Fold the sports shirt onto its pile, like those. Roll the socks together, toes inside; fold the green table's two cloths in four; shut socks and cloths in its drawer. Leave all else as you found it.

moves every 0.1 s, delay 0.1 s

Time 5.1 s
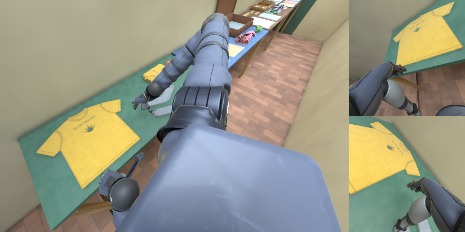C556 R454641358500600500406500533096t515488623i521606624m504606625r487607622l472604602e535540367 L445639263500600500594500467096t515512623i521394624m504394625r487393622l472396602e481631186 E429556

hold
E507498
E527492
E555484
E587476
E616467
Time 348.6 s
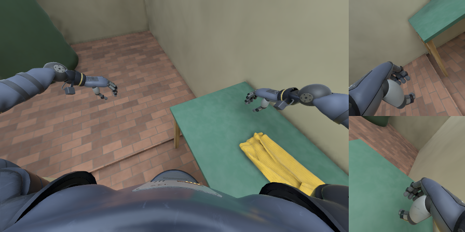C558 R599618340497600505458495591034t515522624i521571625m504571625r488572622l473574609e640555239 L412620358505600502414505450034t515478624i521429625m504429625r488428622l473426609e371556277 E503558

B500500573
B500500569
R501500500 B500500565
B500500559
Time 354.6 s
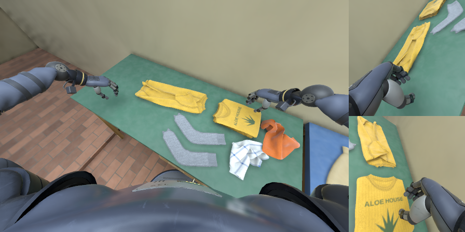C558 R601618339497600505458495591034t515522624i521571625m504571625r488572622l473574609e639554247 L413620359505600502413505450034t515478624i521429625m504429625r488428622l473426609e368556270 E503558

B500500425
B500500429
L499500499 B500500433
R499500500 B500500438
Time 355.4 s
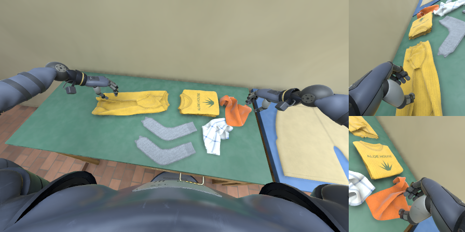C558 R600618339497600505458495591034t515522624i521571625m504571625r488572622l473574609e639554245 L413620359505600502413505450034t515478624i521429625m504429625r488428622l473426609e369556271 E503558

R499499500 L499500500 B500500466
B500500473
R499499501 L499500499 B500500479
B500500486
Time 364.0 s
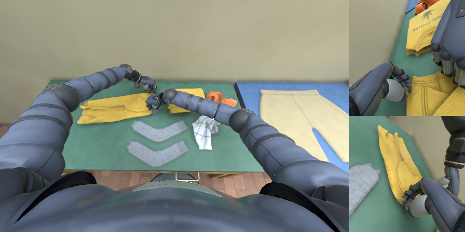C558 R468645353491599505415490551000t517545622i521559626m505553624r488553622l472555610e565593303 L462645388499600499413498451000t517456621i521442625m504443624r488447622l473445609e409572311 E503558

R502484498t501513494r500499500 L503484502
R502485498i499486495l500499500 L503485502
R505484498r500499500 L507485502t500487495
R510483499 L512482502501501499500i499511496
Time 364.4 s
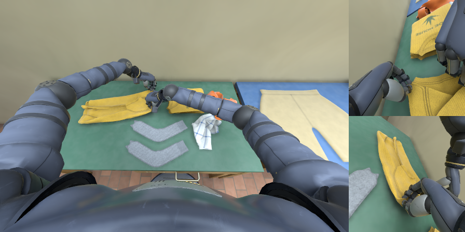C558 R469638352491599505415490551000t517545622i522559626m505552623r488552622l472554610e567590305 L463638389499600499413498451000t517457622i521442625m504444624r488447622l473446609e408568312 E503558

R514481500 L516481502501501498500
R515480500 L517481502501500498500i499512496r500501500l500501500e503488504
R515481499 L516481502501500498500e503488504
R514482499 L515481502501500498500t500487494m500503499
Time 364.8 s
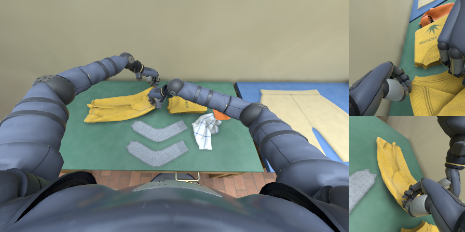C558 R475630352491599506415489551000t517545622i522559626m505552623r488551622l472554610e573587306 L469630390501600500412501452000t517456622i520443625m504446624r488448622l472446609e409565313 E503558

R514482500 L515482501501500498500i500512496
R514481500 L516481501502500498500m500503499r500501500
R514481499 L516481502502500497500
R514481499 L516481502t500486494m500503499l500501500
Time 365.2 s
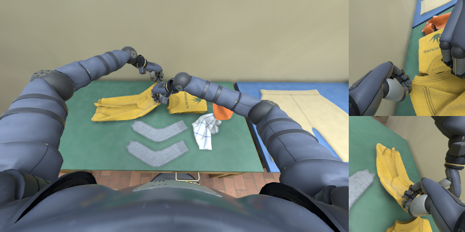C558 R481622352491599506415490551000t517545622i522559626m505552623r488551622l472553610e579584306 L476622391504600503413505452000t517456622i521443626m504446624r488449622l472447609e410561314 E503558

R510486500 L512486501500500498500i499512495m500503499
R505494500 L506493501
hold
R499500500
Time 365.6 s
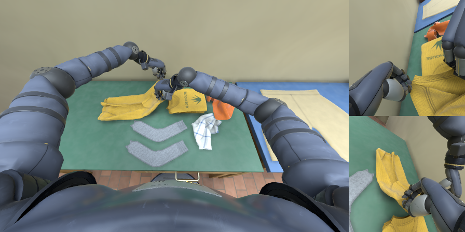C558 R484618352491599505415489551000t517546622i522559626m505552623r488551622l472553610e583581306 L480617392506600503413507452000t517456622i521443626m504447624r488449622l472447609e412559315 E503558

hold
hold
hold
hold
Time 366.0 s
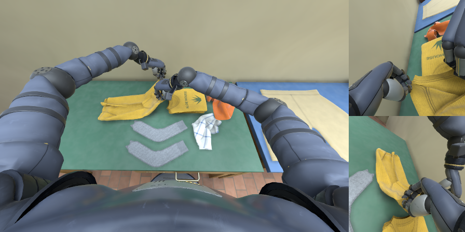C558 R484618352491599505415490551000t517546622i522559626m505552623r488551622l472553610e583581306 L480618392507600503413507452000t517456622i521443625m504447624r488449622l472448609e412559315 E503558

R507493501 L507492501501500500500
R514485502 L514485502501500499500
R518481502 L518481502501500498500
R517482501 L518482501501500498500
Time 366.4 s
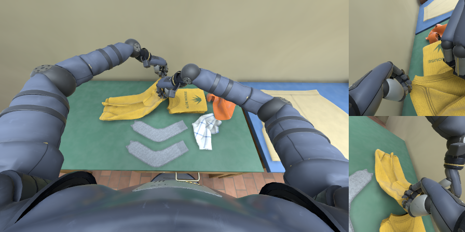C558 R488614352491599506415490551000t517546622i522559626m505551623r488551622l472553610e585580306 L484614392508600504413508452000t517456622i521443625m504447624r488449622l472448609e413558316 E503558

R516483502 L518482502502500498500
R516482503 L517483502502500498500e508491504
R517482503 L517482502501500498500e508490503
R517482502 L518482502501500498500e510491505
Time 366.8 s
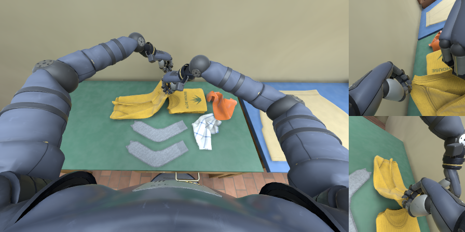C558 R495607353491599506415489551000t517546622i522559626m505551623r488551622l472553610e591577305 L491607393510599506413512452000t517456622i521443625m504447624r488449622l472448609e417556318 E503558

R517483502e512489499 L518483502501500497500e510493503
R517482503 L517482503
R516482502 L516481503501500498500
R517484501 L518483502502500498500
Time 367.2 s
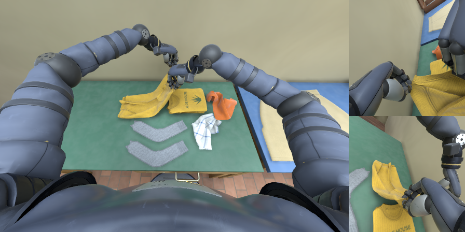C558 R502599355491599506415489551000t517546622i522559626m505551623r488551622l472553610e596571304 L499599395514599507413515452000t517456622i521443626m504447624r488449622l472448609e421551319 E503558

R520486501 L521486501502500497500
R523489501 L523490500502500497500
R524492501 L525493500502500496500
R525492501 L525492500502500496500
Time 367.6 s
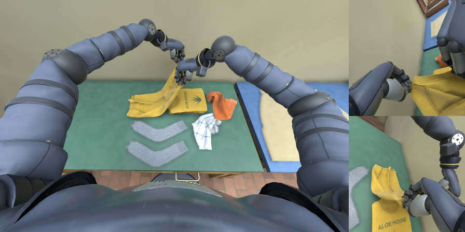C558 R511593355491599506415490551000t517546622i522559626m505551623r488551622l472553610e601569302 L508593395518598510414520453000t517456622i521443626m504447624r488449622l472448609e425550321 E503558

R525492501 L524492500502500496500
R524492500 L524492500502500497500
R524492500 L525493500502500497500e515496502
R525493500 L526492500502500496500
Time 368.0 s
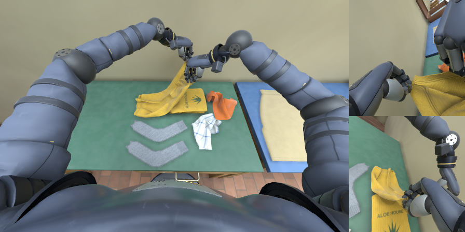C558 R522590355491599506415489551000t517546622i522559626m505551623r488551622l472553610e608567298 L519590395523597512415526454000t517456622i521443626m504447624r488449622l472448609e432550322 E503558

R525492501 L524492500502499496500
R524492500 L524492500502500496500
R524492500 L525492500502500497500
R523492500e512492490 L523493500502500497500
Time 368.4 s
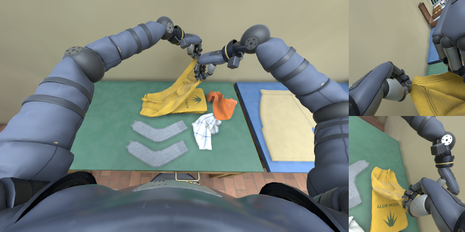C558 R532587356491599506415489551000t517546622i522559626m505551623r488551622l472553610e614565293 L529587396528595515417532454000t517456622i521443626m504447624r488449622l472448609e438549323 E503558

R515495500 L515495500
L505498500501500499500
hold
hold
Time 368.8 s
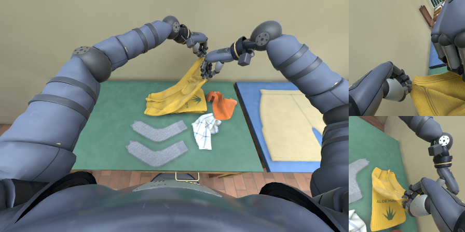C558 R537585356491599505415489551000t517546622i522559626m505551623r488551622l472553610e617563290 L535585396530594517418534455000t517456622i521443626m504447624r488449622l472448609e443549323 E503558

hold
hold
R501500500
L500500499
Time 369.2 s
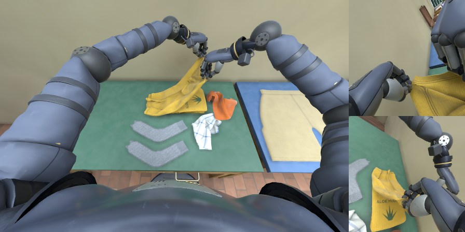C558 R537585356491599505415490551000t517546622i522559626m505551623r488551622l472553610e617563290 L535585396530594517418534455000t517456622i521443626m504447624r488449622l472448609e443550323 E503558

hold
hold
hold
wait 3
R508498499 L508499499500500499500
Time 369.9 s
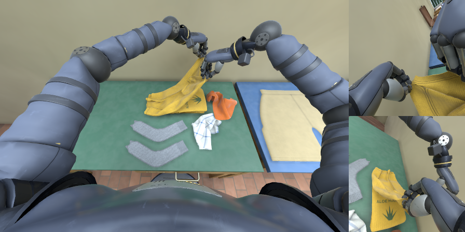C558 R537585356491599505415490551000t517546622i522559626m505551623r488551622l472553610e617564290 L535585396530594517418534455000t517456622i521443626m504447624r488449622l472448609e443550323 E503558

R517497498 L516498499501500498500
R522497498 L521497498502500497500
R522498499 L520497498502500497500
R520497499 L520497498502500497500
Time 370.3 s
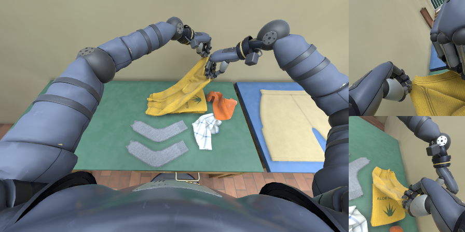C558 R543584355491599505415490551000t517546622i522559626m505551623r488551622l472553610e620563287 L540584395533593518419537455000t517456622i521443626m504447624r488449622l472448609e447550323 E503558

R519497499 L518498499502500497500e513497499
R519497499 L519498499502500497500e515498499
R520497499 L519497499502499497500
R520497498 L520498498502499497500
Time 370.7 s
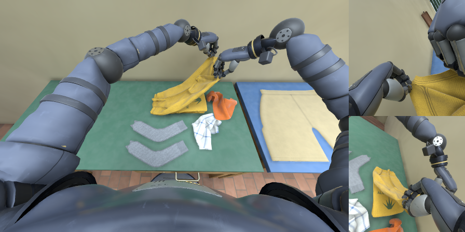C558 R552583355491599505415490551000t517546622i522559626m505551623r488551622l472553610e623562283 L549583395537591520420542456000t517456622i521443626m504447624r488449622l472448609e453550323 E503558

R520498499 L520497499502500497500
R520498499 L519497499502500497500
R520497499 L519497499502500497500
R520497499 L519498498502500497500
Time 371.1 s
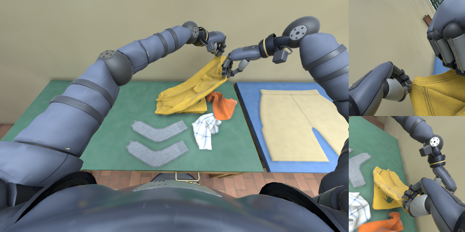C558 R560582355491599505415490551000t517546622i522559626m505551623r488551622l472553610e626562279 L557582395540589523422546457000t517456622i521443626m504447624r488449622l472448609e460551322 E503558

R519497499 L518498499501500497500
R511498499 L512498499501500498500
R504499499
hold
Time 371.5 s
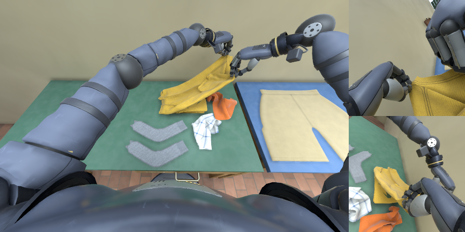C558 R567581354491599505415489551000t517546622i522559626m505551623r488551622l472553610e628561276 L565581394544587524424550458000t517456622i521443626m504447624r488449622l472448609e466553320 E503558

hold
L499500500
hold
hold
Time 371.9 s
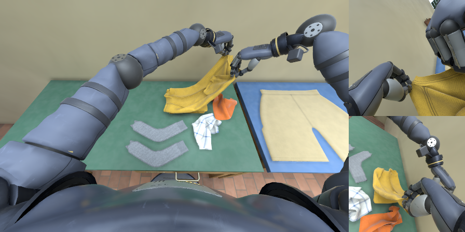C558 R568581354491599505415490551000t517546622i522559626m505551623r488551622l472553610e628561276 L565581394544586525424550458000t517456622i521443626m504447624r488449622l472448609e466553320 E503558

hold
hold
hold
hold
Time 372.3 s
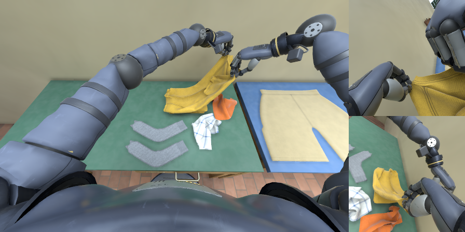C558 R567581354491599505415490551000t517546622i522559626m505551623r488551622l472553610e628561276 L565581394544587524424550458000t517456622i521443626m504447624r488449622l472448609e466553320 E503558

hold
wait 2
R505501499 L505500499501500498500
R511501499 L511501498501500497500
R514502499 L514503498502500496500
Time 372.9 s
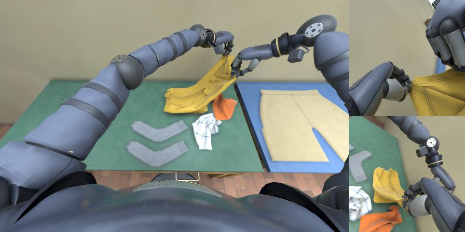C558 R569582354491599505415490551000t517546622i522559626m505551623r488551622l472553610e629561275 L566581394545586525425552459000t517456622i521443626m504447624r488449622l472448609e467553320 E503558

R514502498 L514503498503500496500
R514502498 L513502498503500496500
R511502498 L510503498502500496500
R502508498 L502509498501500497500
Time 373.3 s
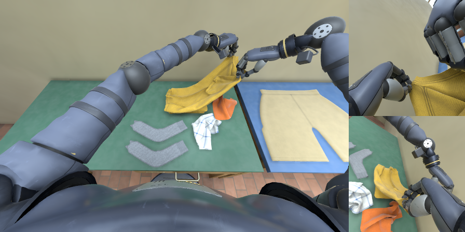C558 R575582354491599505415490551000t517546622i522559626m505551623r488551622l472553610e630561273 L572582393550582528428557461000t517456622i521443626m504447624r488449622l472448609e471557318 E503558

R493514498 L493514498
R488517498e500502499 L487517498500501500500
R485516498 L485516498
R481510498 L481510498499501501500
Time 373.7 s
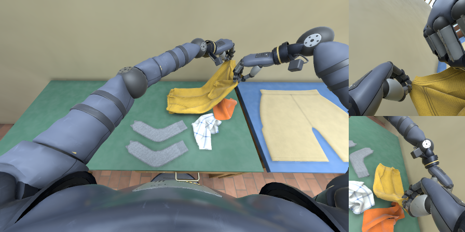C558 R572588353491599505415490551000t517546622i522559626m505551623r488551622l472553610e630562271 L569589392552581528429559461000t517456622i521443626m504447624r488449622l472448609e468561319 E503558

R475504498499500499500 L476503498499501502500e471496507
R472500498 L473499498499501502500e469491508
R471499498499500499500 L472499498498501502500
R472499498499500499500 L472500498498501503500
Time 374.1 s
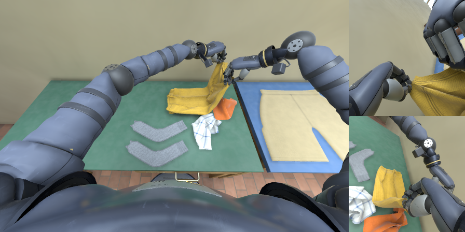C558 R562590352492600504415491551000t517546622i522559626m505551623r488551622l472553610e628563275 L559590392550583526427556461000t517456622i521443626m504447624r488449622l472448609e457561321 E503558

R473500498500500498500 L473500498498501503500
R475503498 L475502499499501503500
R475505499499500499500 L476505499499501502500
R476507499 L477507499499501502500
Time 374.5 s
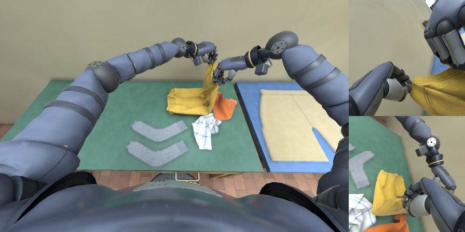C558 R551591351494600504415493551000t517546622i522559626m505551623r488551622l472553610e625565280 L548591391547585524424553461000t517456622i521443626m504447624r488449622l472448609e445559322 E503558

R476507499 L477507499498500502500
R477507499500500499500 L477507499498500502500
R477507499 L477507499499501503500
R476507498500500499500e489501513 L477507499e483500498
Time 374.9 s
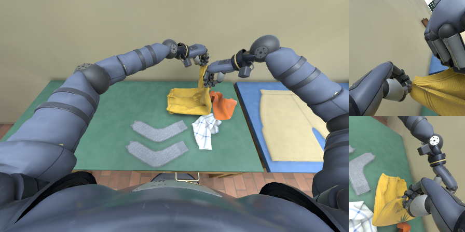C558 R541594351496600503414495551000t517546622i522559626m505551623r488551622l472553610e620567286 L538594391544587522423549460000t517456622i521443626m504447624r488449622l472448609e437561322 E503558

R476507499499500499500 L477507499499501502500
R478510499499500499500 L478510499
R479513499t501512495 L479513499499500501500
R479515499500500499500 L480514499499500501500
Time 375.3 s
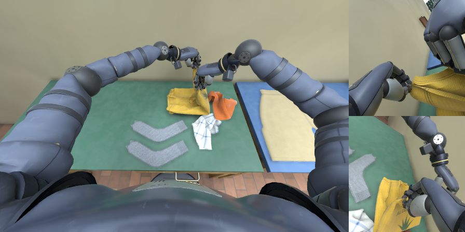C558 R531598351497600501414497551000t516546621i522559626m505551623r488551622l472553610e615568291 L528598390542588521421547461000t517456622i521443626m504447624r488449622l472448609e430562321 E503558

R480514499500500499500 L480514500499501502500
R480514499499500499500 L479515499
R479514499499500499500 L479514499
R479514499 L479514499499500501500
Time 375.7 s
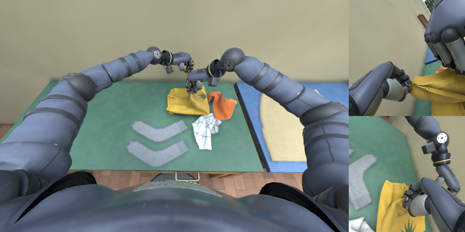C558 R522604350499600500414499552000t516546622i522559626m505551623r488551622l472553610e610571295 L519604390541589520420545461000t517456622i521443626m504447624r488449622l472448609e424566318 E503558

R480515499500500499500 L481514499499501501500
R483515499500500499500 L484515499500501501500
R487514499499500498500 L487515500500501501500
R489514499 L488515500e495505497
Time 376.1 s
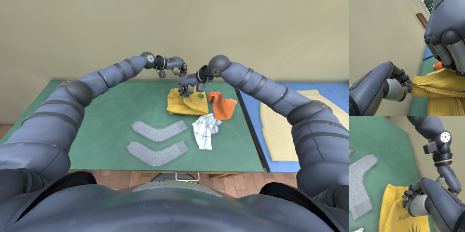C558 R514611350500600500414501552000t516546622i522559626m505551623r488551622l472553610e604574298 L512611389540590519419544462000t517456622i521443626m504447624r488449622l472448609e419571316 E503558

R488514499499500499500 L488514499e494505496
R488515499499500499500 L488514499500500501500
R488514500500500498500 L489514499
R488514499500500498500 L488515500
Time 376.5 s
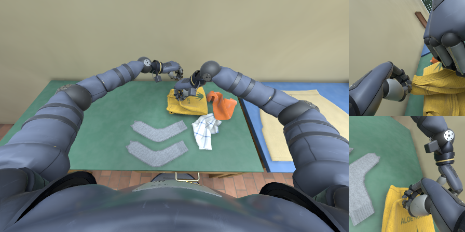C558 R509617350503600498414503551000t516546622i522559626m505551623r488551622l472553610e599577300 L507617389539590518418543462000t517456622i521443626m504447624r488449622l472448609e417574314 E503558

R488514499499500499500 L488515500499501501500
R491514500499500499500 L490514500
R493513500499500499500 L494513499
R494513500499500499500 L495513500
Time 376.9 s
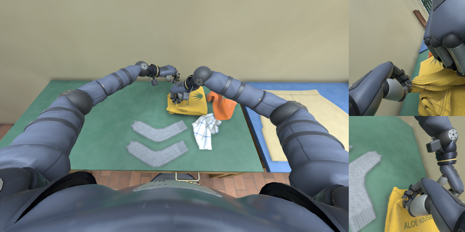C558 R505623350505600497414506551000t516546622i522559626m505551623r488551622l472553610e594580302 L502623389538591517418542462000t517456622i521443626m504447624r488449622l472448609e416578312 E503558

R494514499500500499500 L495514499
R494514499500500498500e493502503 L494513500501501500500
R494513499 L494513500
R496507500 L497508500
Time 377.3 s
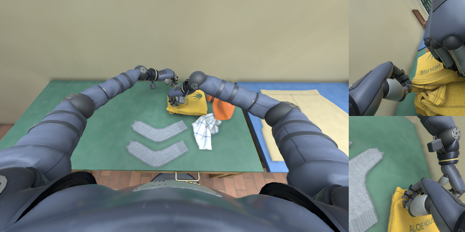C558 R502629349507600496414508551000t516546622i522559626m505551623r488551622l472553610e591582303 L500629389539591517417542463000t517456622i521443626m504447624r488449622l472448609e416582310 E503558

hold
L500500499
hold
R500500500499500500500
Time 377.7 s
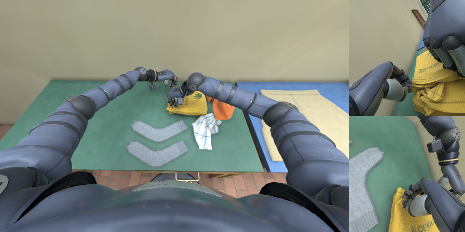C558 R502630349507600496414508551000t516546621i522559626m505551623r488551622l472553610e590582303 L499630389539591518417542463000t517456622i521443626m504447624r488449622l472448609e417583310 E503558

hold
hold
R496502500501500501500 L497501500499500502500
R492506500 L493503501498500504500
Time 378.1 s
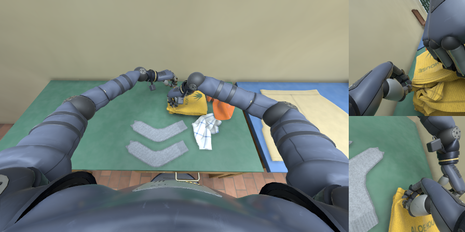C558 R502630349507600495414509551000t516546621i522559626m505551623r488551622l472553610e590582303 L499630389538591517417542463000t517456622i521443626m504447624r488449622l472448609e417583310 E503558

R489508500501500502500 L490503501497500505500
R490507501501500502500 L491503501497500505500
R494504501 L494502501
L499501500500500502500
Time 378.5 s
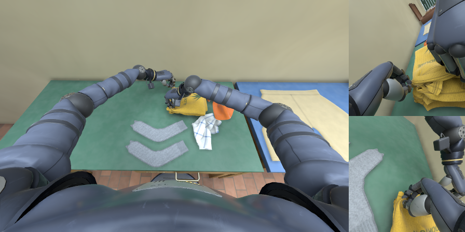C558 R498633350505600497414506551000t516546621i522559626m505552623r488551622l472553610e588584303 L495632389532594514414535462000t516455622i521443626m504449623r488449622l472448609e416580311 E503558

hold
hold
hold
R499500500501500501500i498486495 L499499500
Rt501505498i498490497m500502501r500502500l500502500 L499499500499500501500t500493498i500509497m500498501r500498500l500497500
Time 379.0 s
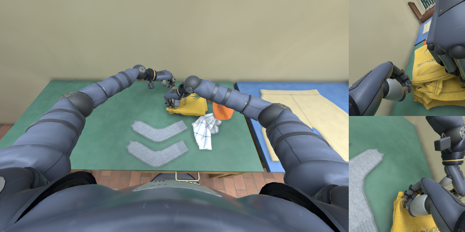C558 R498633350505600497414506551000t516546621i522559626m505552623r488551622l472553610e587584303 L495632389531594514414534462000t516455622i521443626m504449623r488449622l472448609e416580311 E503558

R500500500501500501500t500495501i499496498m500506502r500507500l500506500 L500499500499500502500t499504501i500502499m500494502r500493500l500494500
R500500500t500488503i500501499m499509502r500508500l500508500 L500499500499500503500t499511502i500498500m500491502r500492499l500491500
R500500500501500501500t500484503i500504499m499511502r500509500 Lt499515502i500494499m500490501r500492499
R499500500501501502500t500486502i500504500m499507501l500506500 L500500500499500502500t499511502i500495500m500495501r500495500l500494500
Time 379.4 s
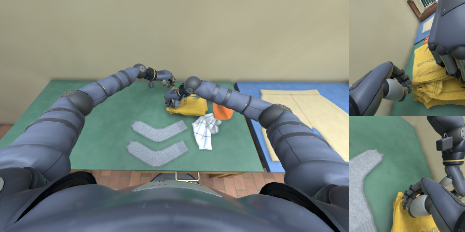C558 R497633350503600498414504551000t515542622i521558625m504556624r488557622l472558609e588585303 L495632389529595513413531461000t516459623i521443625m504444625r488444622l472442609e416578312 E503558

Rt500485501i500506500m500506500r500507500l500507500 L500500500499500502500t499509501i500493500m500494500r500492501l500492500e502492504
R500500499500500501500i500503500m500503500 L500499500499500502500t500504500l500494500e502492505
R500500499501500501500t501488500i500505500m500505500r500506500l500507500 L499499500499500502500t500505500i500494500m500494500r500493500l500493500e501495503
R499500499501500501500r500504500 L498500500499500503500
